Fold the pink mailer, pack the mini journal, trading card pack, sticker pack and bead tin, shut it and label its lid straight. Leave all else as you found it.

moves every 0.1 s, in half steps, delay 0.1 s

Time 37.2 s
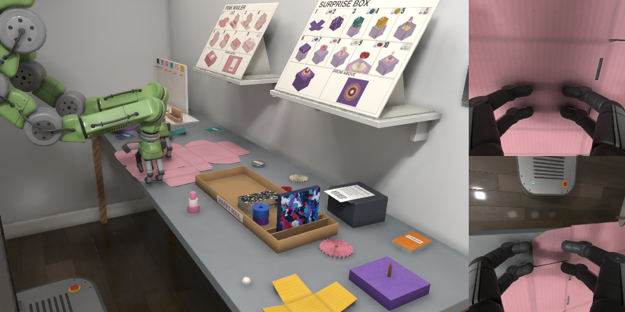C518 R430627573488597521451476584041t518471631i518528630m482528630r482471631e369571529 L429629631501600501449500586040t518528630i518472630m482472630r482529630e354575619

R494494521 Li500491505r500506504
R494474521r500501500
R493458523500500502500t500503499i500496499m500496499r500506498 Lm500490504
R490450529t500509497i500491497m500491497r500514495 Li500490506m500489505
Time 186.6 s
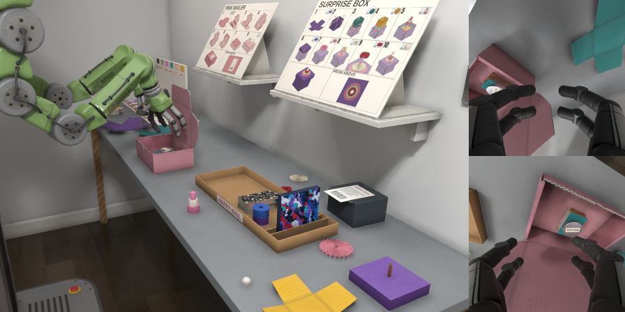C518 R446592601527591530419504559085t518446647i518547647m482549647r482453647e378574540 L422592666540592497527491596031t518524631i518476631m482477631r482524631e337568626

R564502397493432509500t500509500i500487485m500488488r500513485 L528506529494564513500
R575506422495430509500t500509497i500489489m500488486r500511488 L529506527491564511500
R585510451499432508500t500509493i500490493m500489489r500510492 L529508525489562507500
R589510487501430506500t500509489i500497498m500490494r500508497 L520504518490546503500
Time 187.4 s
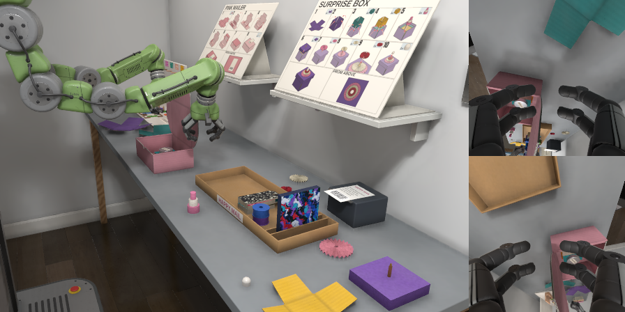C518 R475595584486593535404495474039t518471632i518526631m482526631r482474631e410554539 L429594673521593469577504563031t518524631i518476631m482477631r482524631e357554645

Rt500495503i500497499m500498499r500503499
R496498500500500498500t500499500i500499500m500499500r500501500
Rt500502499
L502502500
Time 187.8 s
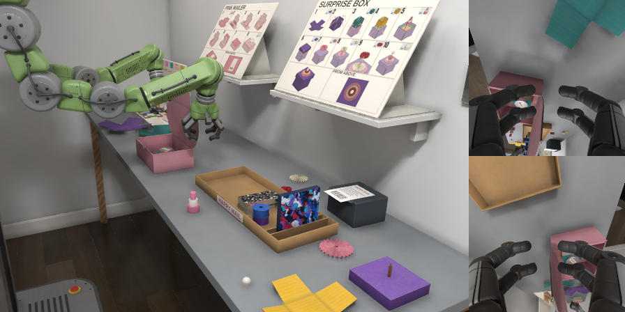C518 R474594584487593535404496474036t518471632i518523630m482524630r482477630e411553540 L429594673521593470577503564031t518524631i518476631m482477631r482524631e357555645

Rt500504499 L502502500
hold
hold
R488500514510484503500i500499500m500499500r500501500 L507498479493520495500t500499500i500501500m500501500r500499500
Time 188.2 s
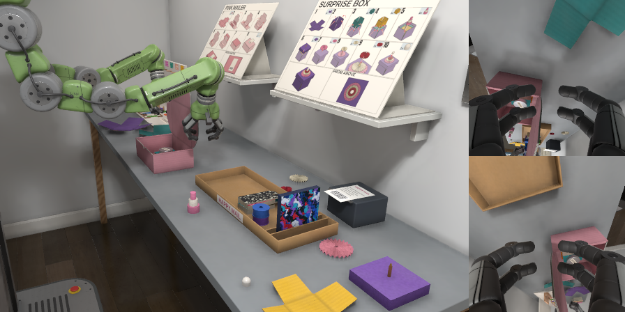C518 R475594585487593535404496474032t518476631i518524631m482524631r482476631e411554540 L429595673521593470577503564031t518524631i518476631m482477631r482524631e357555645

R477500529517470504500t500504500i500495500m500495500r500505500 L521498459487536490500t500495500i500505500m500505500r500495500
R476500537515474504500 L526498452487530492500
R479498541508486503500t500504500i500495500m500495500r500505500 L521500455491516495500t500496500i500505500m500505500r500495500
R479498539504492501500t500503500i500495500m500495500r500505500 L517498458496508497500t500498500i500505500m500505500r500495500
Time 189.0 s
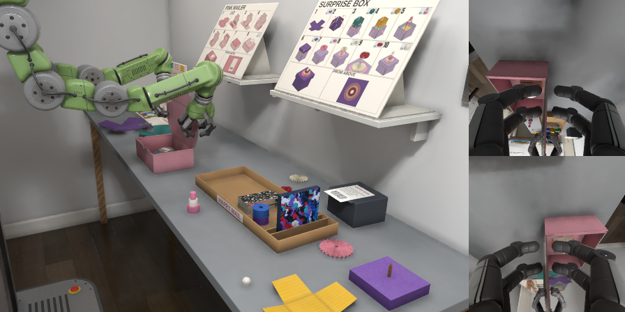C518 R467595597477588541411497455015t518483631i518514631m482514631r482486631e411553543 L437595659518589457589503545015t518517631i518486631m482486631r482515631e362553643

R498498498500502500500t500504500i500495500m500495500r500505500 L498498498500498498500t500496500i500505500m500505500r500495500
R498498498t500504500i500495500m500495500r500505500 Lt500496500i500505500m500505500r500495500
R496498499500506500500t500504500i500495500m500495500r500505500 L496498499500494500500t500496500i500505500m500505500r500495500
R492498497500522500500t500505500i500495500m500495500r500499500 L491498495500478502500t500496500i500505500m500502500r500495500
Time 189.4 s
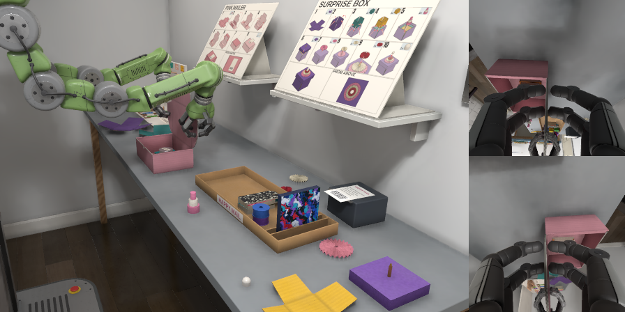C518 R468595597477588541410497457005t518488631i518509631m482509631r482491631e411554543 L437595659519588457589503546005t518512631i518491631m482491631r482509631e362554643

R483498494500540500500t500505500i500496500m500500499r500499500 L487498492500460500500t500495500i500504500m500499500r500499500
R479498493500550498500t500502498i500496498m500495497r500505497 L482498488502450500500t500498498i500504497m500505497r500496497
R477498495498552498500t500508493i500488491m500486490r500515491 L482498486502448500500t500492494i500512491m500515491r500487491e456538467
R480498498498552500500t500514488i500480483m500477483r500523484e452532490 L486498484502448502500t500487489i500520484m500524483r500479485e462536466
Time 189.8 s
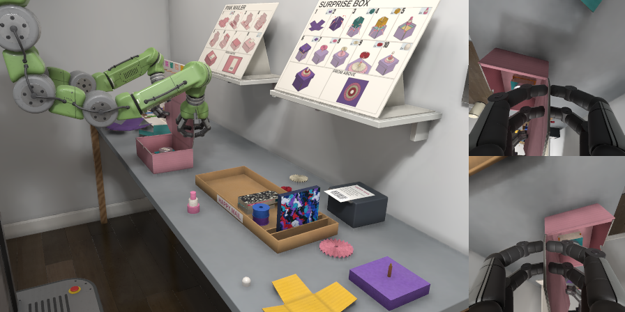C518 R465594596490589545401498484000t518490631i518505631m482508631r482492630e404560541 L435594658530589465572503569000t518510631i518494631m482491631r482507630e355558638

R482500500498552500500t500516488i500479482m500475481r500523483 L490498483500448502500t500484488i500521483m500525481r500477483
R484498502500552500500t500515489m500476482 L492498485500448500500
R482500504498552500500 L492500483502448500500t501486489i500522483
R482498504498552500500i500478482 L492498483502448500500
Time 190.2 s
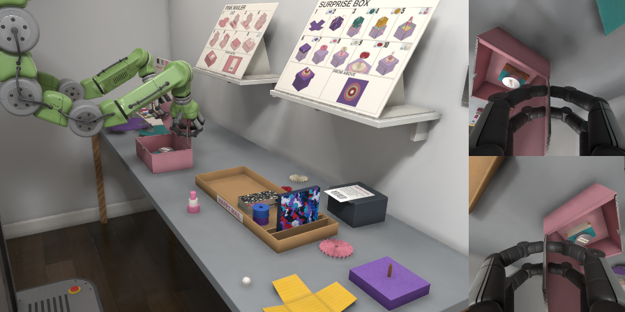C518 R462594596507589545402498521000t519491630i518506630m482507631r482492630e393567538 L433594655540589479541503591000t518508630i518494630m482493631r482507630e347565631

R481498506498552500500 L492498483502448502500
R483498508500552500500 L494498483502448502500
R485498508500552498500 L498498480502450500500
R485500510500552498500 L500498480502450498500
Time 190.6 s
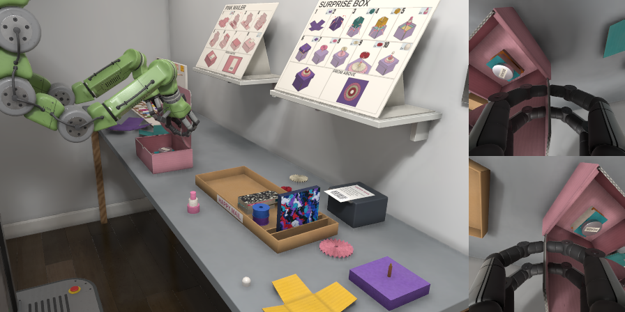C518 R459594598523589538417498555000t519492630i518506630m482507631r482492630e386571538 L432594652544590497505501600000t519508630i518494630m482493631r482508630e341568624

R483500510500552498500 L498500480502448498500
R483500512501552496500 L498500480501448496500
R483500512503552494500 L500500482503448494500
R483502512505550493500 L500502482503450492500
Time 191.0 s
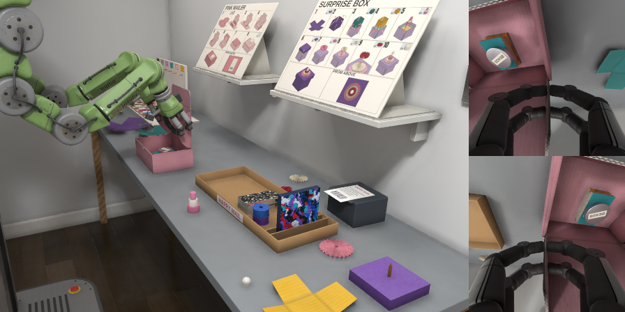C518 R456594600540588526446500584000t519492630i518506630m482506631r482492630e379574539 L432595648544588517464500593000t519508630i518494630m482493631r482508630e337570618

R485504508507546489500 L498504480504454487500
R480512500513530476500 L488512481509470475500
R475520491520512463500 L478520485517488462500
R470526486523502457500 L470526486523498455500
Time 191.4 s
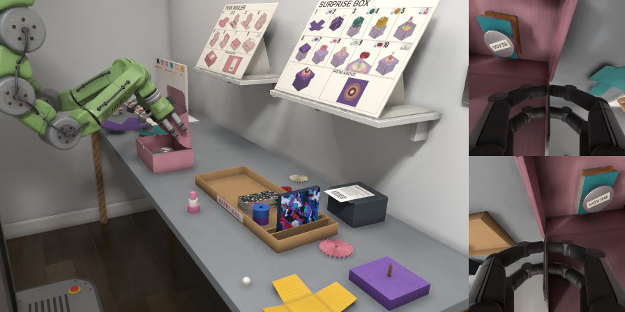C518 R454596601555581521466499594000t519492630i518506630m482506631r482492630e374577538 L431596646550581531444502583000t519508630i518494630m482493631r482508630e332572615

R472528485522500453500 L470530488524500453500
R478532489522500453500 L477532491524500453500
R483534490524500453500 L479536494523500455500
R485536490524500453500 L481538494522500453500
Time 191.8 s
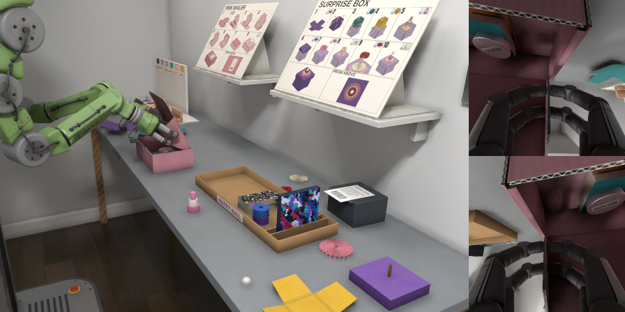C518 R449600598578554532465494594000t519492630i518506630m482506631r482492630e358584520 L427600643572554543445506583000t519508630i518494630m482493631r482508631e309579611

R485534490523500457500 L483536494523502455500
R487524496515500472500t500513490m500476480r500524481 L489526495515502472500
Lt499487490m500524479r500476481
hold
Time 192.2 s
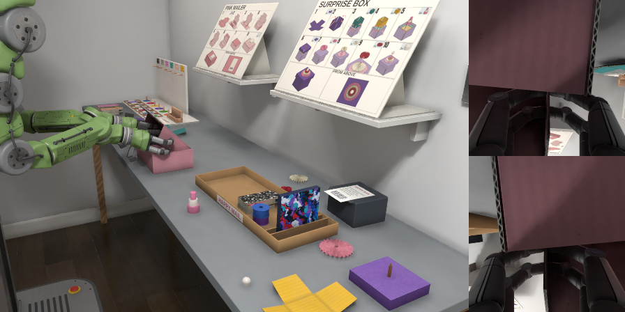C518 R447605597588528538463491593000t519492630i518506630m482506631r482492630e351586508 L425605642583529548448508585000t519508630i518494630m482494631r482508631e296582612

L498504500
Lt500490493i500517488m500519486r500481487
R500502498500500500500 L498502500t500496498i500507497m500507496r500493497
L498500500t500501500i500500501m500499500r500500501
L498498498i500499500r500501500
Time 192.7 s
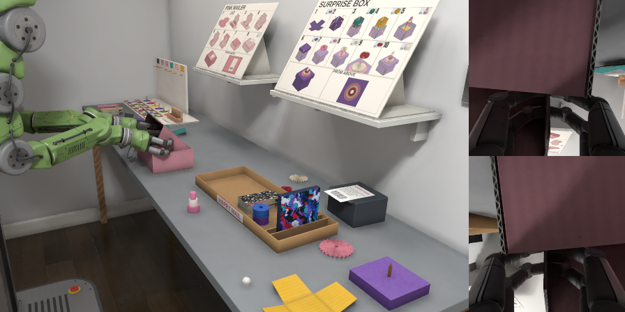C518 R447605597588528538463491592000t519492630i518506630m482506631r482492630e351586508 L425605642583529548448509585000t518509630i518494630m482493631r482508631e296582612

L498496498t501502500i500498500m500498500r500502500
Lt501502499i500497499m500498499r500502499
L496494499t501505499i500493499m500493499r500506499
L476492489502504504500t500510500i500490500m500490499r500510499
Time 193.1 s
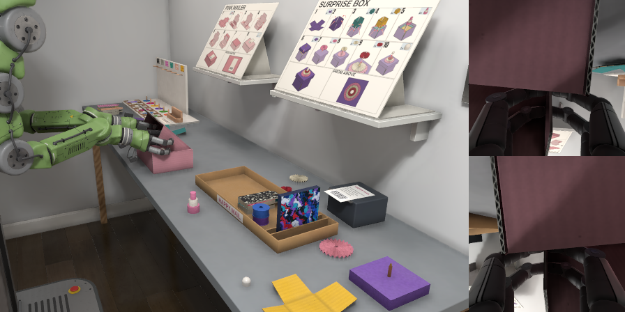C518 R447605597588529538463491592000t519492630i518506630m482506631r482492630e351586508 L424604642583529548448509585004t518513631i518492630m482491631r482510631e295582612

L453492478507510507500t500509501m500492500r500508500
L440492473509512511500t500506499i500494501r500504500
L439492481508512513500t500499499
L440490517496506521500t500496499
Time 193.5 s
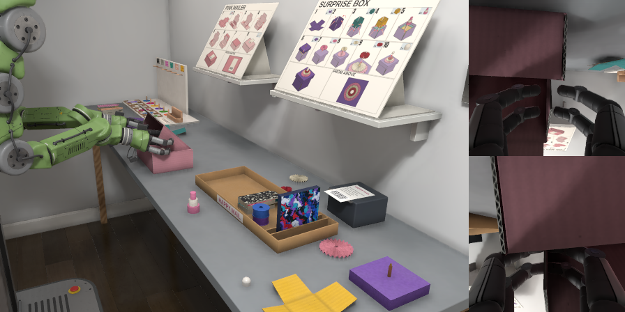C518 R447605597588528538463491592000t519492630i518506630m482506631r482492630e351586508 L415603638584532544453501588023t519522631i518483630m482482631r482518631e287579613

L441484558486502532500
L454456568481498539500e516476432
L470430554477500543500e565498456
L494416535476504547500
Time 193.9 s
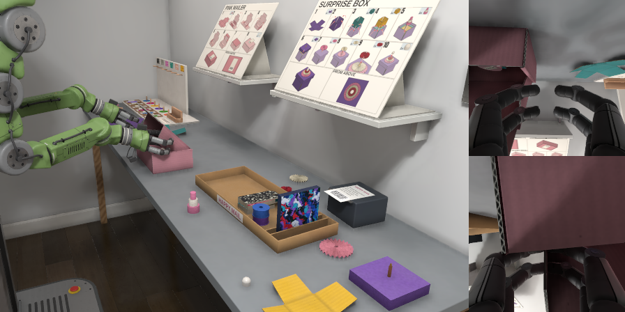C518 R447605597588528538463491592000t519492630i518506630m482506631r482492630e351586508 L403597648575554539454500589020t519518630i518482631m482482631r482518631e282572603

Rt500513491 L517406522478504547500
L537404510480502547500
L552406498479500545500
L555424475482500534500
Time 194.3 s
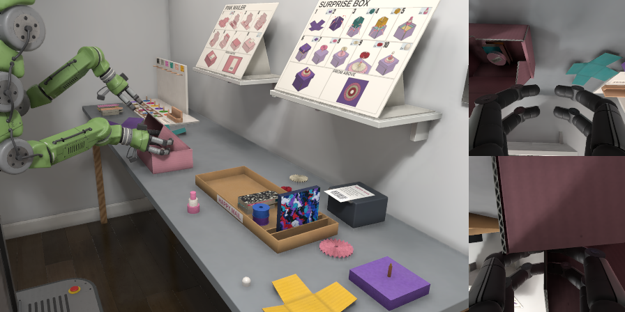C518 R447605597588529538463491592000t519492630i518506630m482506631r482492630e351585508 L407580651554580526456500590020t519518630i518482631m482482631r482518631e308570608

L552450449487500524500
L547480424490502513500e563476508
L545498408491504507500e548494498
L544508402491504505500e539498491
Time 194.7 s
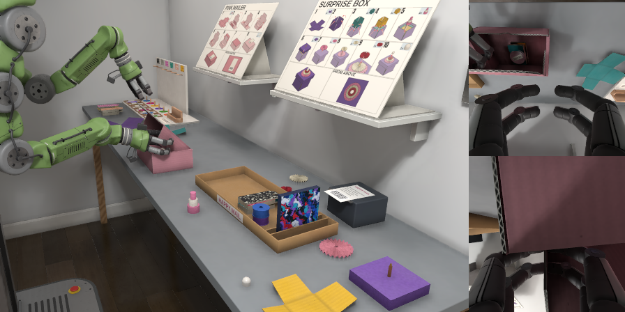C518 R447605597588528538463491592000t519492630i518506630m482506631r482492630e351585508 L417572640541590518456502590020t519518630i518482631m482482631r482518631e329559615

L542506402488504503500
R500502500 L526514418490502503500
L505520439492502503500
L485530460494502503500
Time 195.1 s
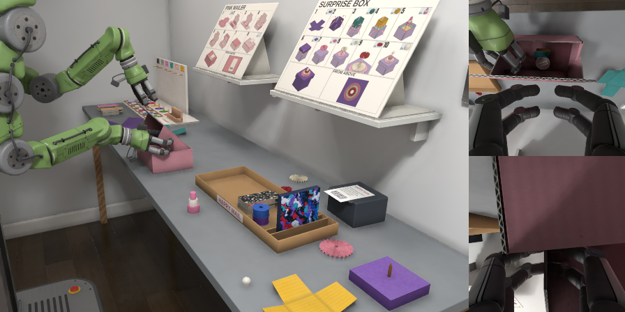C518 R447605597588529538463491592000t519492630i518506630m482506631r482492630e351585508 L425574621538592511458506590020t519518630i518482631m482482631r482518631e336558613

L471534475496502502500
L464540482496500502500
L464544484t500500501
L464546482498500502500
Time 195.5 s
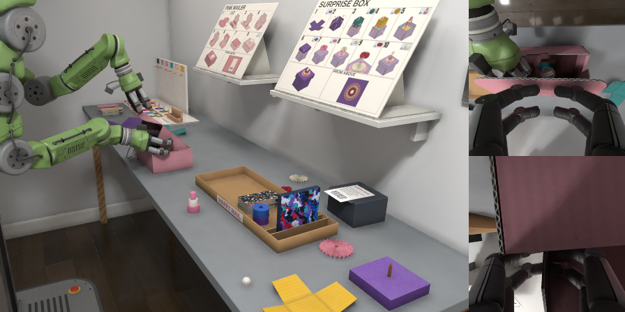C518 R446605598588528538463492592000t519492630i518506630m482506631r482492630e351585508 L419581616536593509458508590019t518517629i518482631m482482631r482518631e331560612

L466544482t500502502
L474532489
hold
hold
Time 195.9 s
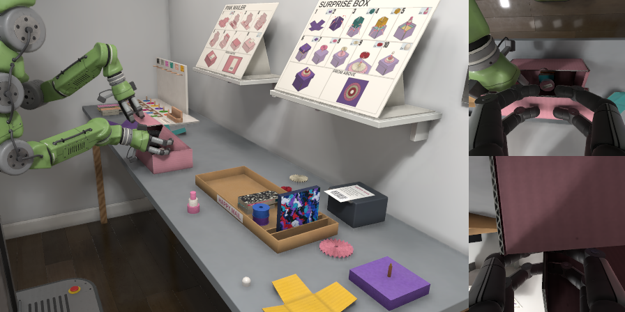C518 R447605598588528538463492592000t519492630i518506630m482506631r482492630e351585508 L413587613536593508458508591020t518518631i518482631m482482631r482517629e323564611

L500506500r500501502
Rt500511493i500481486m500479483r500522484 Lt500499500
Rt500505497i500491495m500490494r500510494 L498504500498500502500r500502502
R502498498t500499500i500499500m500499500r500501500 L498504500497498506500
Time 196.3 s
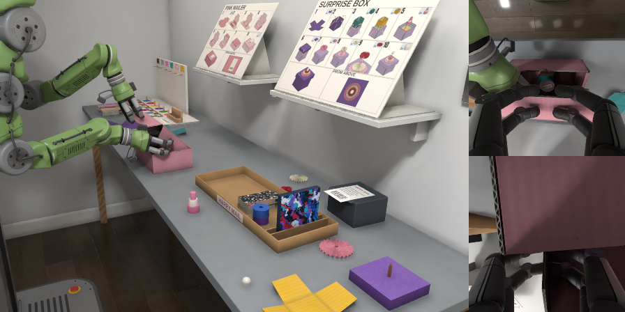C518 R447605598588529538463492592000t519492630i518506630m482506631r482492630e351585508 L413588613536593508458508591020t518518631i518482631m482482631r482517629e323564611

R500496498t500499500i500501500m500501500r500499500 L500504500497498508500r500502503
R500494498t500498500i500502500m500502500r500498500 L500502500497498506500r500503503
R500492500t500497500i500502500m500502500r500498500 L498502500497498506500
R498492498t500495499i500505499m500505499r500496499 L498504500495498509500
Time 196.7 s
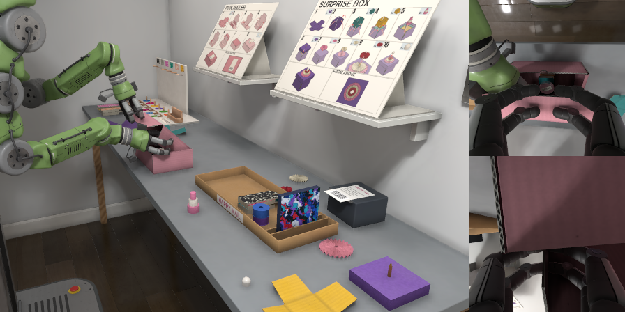C518 R447605597588529538463491593002t518489631i518507631m482508631r482490631e351585508 L413587613532595507457508590019t518518631i518482631m482482631r482517630e324562611

R479492491496496500500t500490500i500511500m500510499r500492500
R455492479490490499500t500491500 Lr500503502
R440494471488486499500t500493499m500506500
R441494465488486501500t500501499 Lt500501499
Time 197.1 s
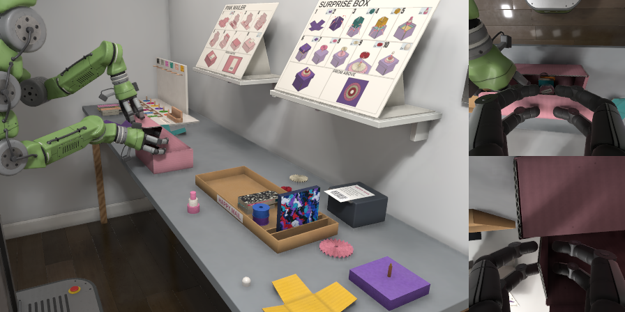C518 R441603594586530540459495591021t518479631i518517631m482517630r482483631e349584504 L413588612528596505456508589019t518518631i518482631m482482631r482518631e326561611

R471492443486490514500t500503500
R508490418481496528500 L498502502
R538484415479500539500
R556478427477500543500t500501500
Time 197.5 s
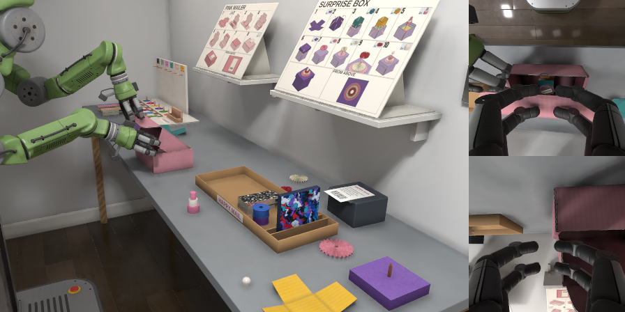C518 R437602580579546540454500589021t518481631i518518631m482518630r482482631e340578496 L413588612528596505456508589020t518518630i518482631m482482631r482518631e326561611

R566476464476498547500
R575476505474498550500
R583474532474500552500 Lt500500501
R584472544474500552500
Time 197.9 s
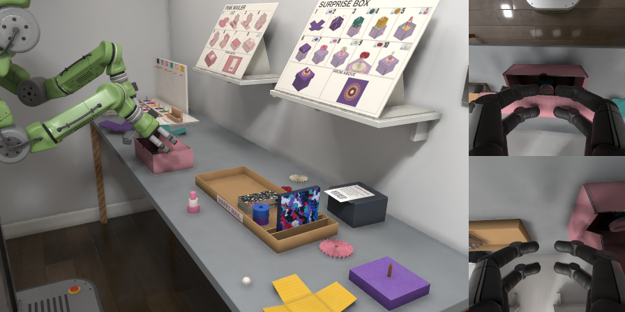C518 R451598575558575530454500589021t518482631i518518631m482518630r482482631e349579516 L413588612528596505456508589020t518518630i518482631m482482631r482518631e326561611

R573476550476494551500 Lr500502501
R559482555482488549500
R538498562493476543500
R518512566505466540500
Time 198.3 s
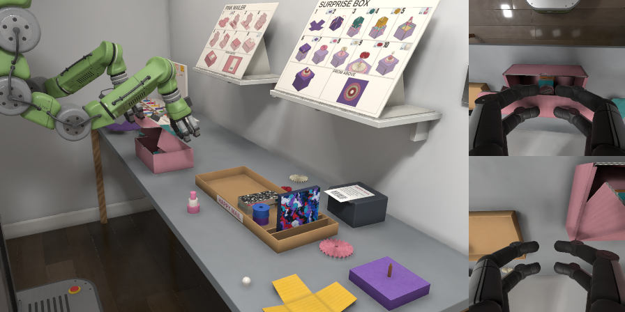C518 R465595586527594520449496586020t518482631i518518631m482518630r482482631e384569537 L413588612528596505456508589020t518518631i518482631m482482631r482518631e326561611

R508520567511460537500
R505524570513458537500
R493524577510466529500
R480526583506478519500 Lt500499500
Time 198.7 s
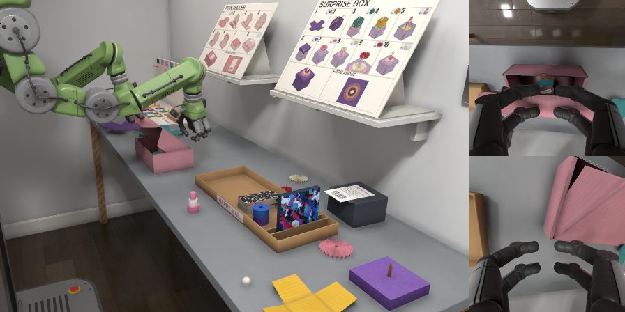C518 R467599600494596529431475568020t518482631i518518631m482518630r482482631e403559546 L413588612528596505456508589020t518518631i518482631m482482631r482518631e326561611

R465526591
R455528596500500504500
R449528597 Lr500502501
R451528595
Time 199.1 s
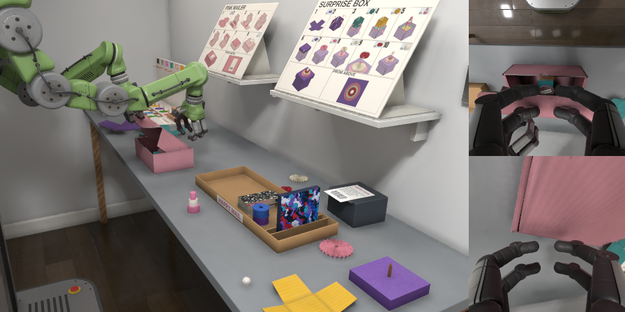C518 R460603619486595529429470563020t518482631i518518631m482518630r482482631e407556556 L413588613528596505456508589019t518518631i518482631m482482631r482518631e326561611

R464520567500502500500
R482510530
R493506505 Lt500501500
hold
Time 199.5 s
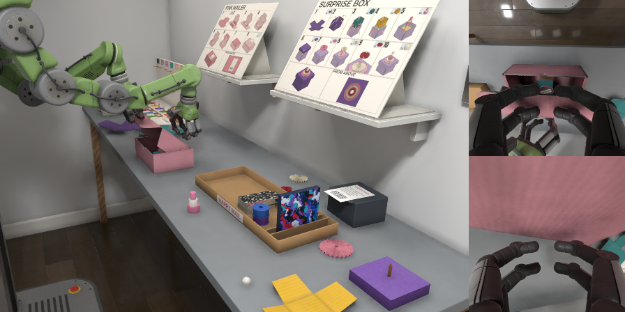C518 R454606631486595528429470564020t518482631i518518631m482518630r482482631e405556563 L413588613528596505456508589019t518517631i518482631m482482631r482518631e326561611

Lr500501501
hold
R498502500
R494510503
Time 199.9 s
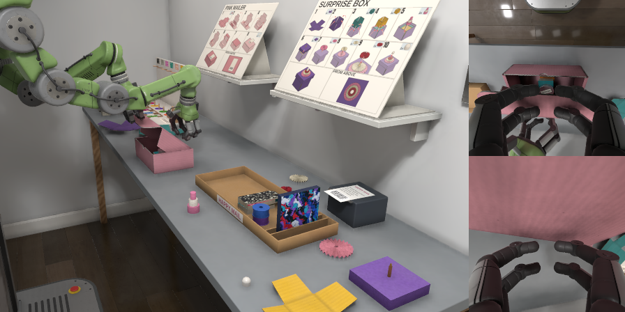C518 R454607631486595529429470564020t518482631i518518631m482518630r482482631e405556562 L413588613528596505456508589020t518518630i518482631m482482631r482519631e326561611

R493516505 L500500500
R494512503 L506502501501500496500t500501501
R500504500498502500500 L510506501506498487500
R500502498496504500500 L508516501519496472500
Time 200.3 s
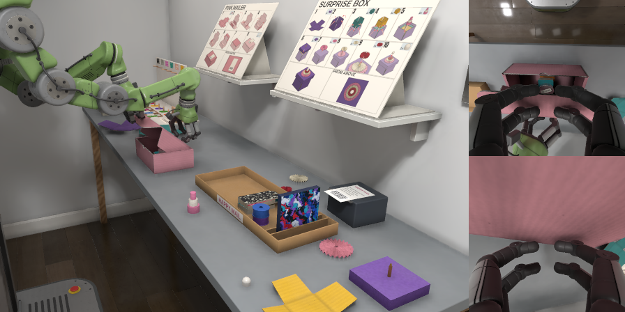C518 R453609632486595529429470564020t518482630i518518631m482518630r482482631e405557563 L414588613530595506456508589020t518518631i518482631m482482631r482519631e326561611

R498502498496504502500 L508524501531496456500
R498502498496506502500 L511524505538494449500r500500501
R500502498494506503500 L515522508538494447500
R500504498494508503500 L521520509534496446500
